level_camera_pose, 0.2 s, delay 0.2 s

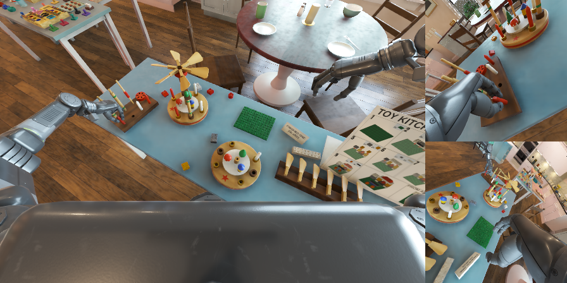R 380 374 375, 0 100 0, -91 0 42, 51, tips 15 14 124, 24 79 125, 6 80 125, -10 40 66, -21 39 60. L -478 635 467, 0 100 0, -53 0 -85, 7, tips 15 -34 125, 24 -55 126, 7 -56 125, -10 -40 66, -22 -39 59. Base. Head 0 62. Camera 705, 0 88 47, 100 0 0
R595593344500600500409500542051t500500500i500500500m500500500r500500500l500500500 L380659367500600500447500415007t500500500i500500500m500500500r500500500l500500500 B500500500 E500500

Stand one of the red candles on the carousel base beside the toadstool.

Rr500500499 L382651366500600500445500417000t501487496i499506498m499504498r500500495l501499497
